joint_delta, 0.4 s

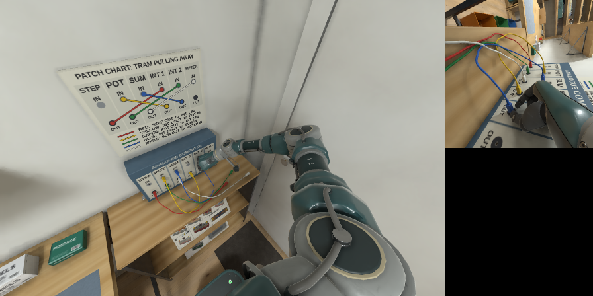R joints 65 54 -102 74 -23 29 30, 589 -209 81, 64 11 -76, -17 99 0, 2, tips 19 36 123, 16 60 126, 7 45 62, -10 43 56, -22 42 51. Torso joints 861. Base. Camera 107 -31 736, 59 -38 -71, -54 -84 0

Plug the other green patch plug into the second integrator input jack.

R606552387623459367675505t497495501i499504500m500498507r500498506l501498505 B500500499
